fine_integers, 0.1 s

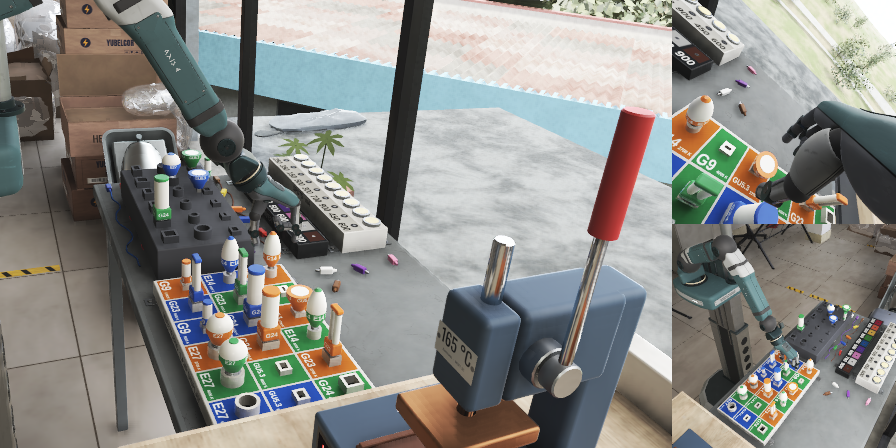R 82 636 194, 0 0 -100, 6 100 0, 42, tips 15 7 124, 15 86 125, 6 43 74. Base. Camera 1180 199 787, -81 41 -42, 41 91 10
8249,63591,19381,886,31399,66,4239,1496,727,12424,1473,8584,12548,619,4348,7426,0,0,0

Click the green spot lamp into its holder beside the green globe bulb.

8183,63590,19386,881,31395,66,4282,1491,741,12426,1477,8607,12548,621,4359,7390,-6063,-6,25
